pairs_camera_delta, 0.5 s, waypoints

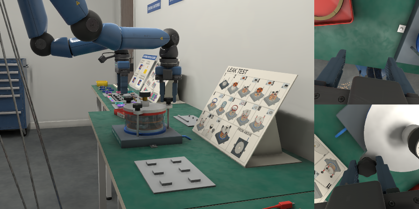R 43 -21 1225, 0 98 18, -99 -3 15, 35. L -150 -65 1398, -1 98 18, 27 17 -95, 75. Base. Camera 342, 1 -98 -18

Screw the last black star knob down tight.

R: position x=-1 y=+0 z=+0 rotation rx=+0.0 ry=-16.6 rz=-2.9 grip=+15 | L: position x=+0 y=-1 z=-1 rotation rx=+0.0 ry=+0.2 rz=+0.0 | base forward=+0 left=+0 turn_left=+0.0
